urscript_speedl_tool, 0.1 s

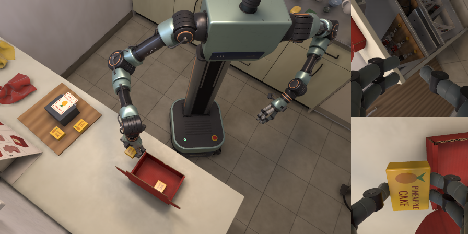R -113 1106 357, -6 99 -8, 83 0 -56, 44, tips 0 -31 145, 12 30 147, -12 30 146. L 549 1140 546, -59 64 -50, 71 70 6, 25, tips 0 22 145, 12 -20 147, -12 -20 147. Base. Camera 1244, 7 90 43, 100 -8 0

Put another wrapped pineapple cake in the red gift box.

speedl(in_tool([0.005, 0.002, -0.004, 0.00, 0.00, 0.00]), a=5) # right
rq_move(196) # right
set_thumb([0.000, 0.000, 0.000]) # right
set_index([0.000, 0.000, 0.000]) # right
set_middle([0.000, 0.000, 0.000]) # right
speedl(in_tool([0.001, 0.004, -0.004, 0.00, 0.00, 0.00]), a=5) # left
rq_move(206) # left
set_thumb([0.000, 0.000, 0.000]) # left
set_index([0.000, 0.000, 0.000]) # left
set_middle([0.000, 0.000, 0.000]) # left
set_base([0.090, 0.212, 0.16])
